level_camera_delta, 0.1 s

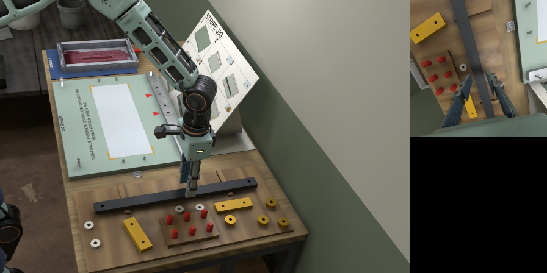R 58 881 882, 0 100 0, -32 0 95, 41. Base. Camera 943, 7 63 77, 99 -12 0

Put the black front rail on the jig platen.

R500502500
